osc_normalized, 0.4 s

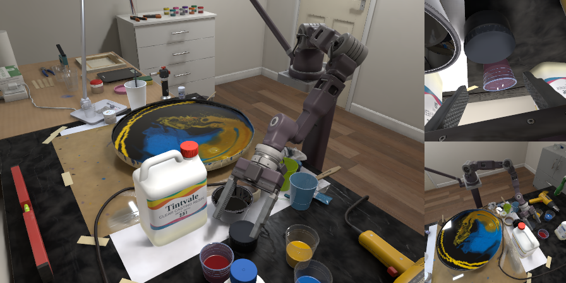R 679 343 87, 71 26 -66, -34 94 0, 89. Camera 1011 755 621, -47 -72 -51, -84 54 0

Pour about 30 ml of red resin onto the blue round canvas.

[0.011, 0.009, -0.014, 0.004, -0.017, -0.015, -0.62]
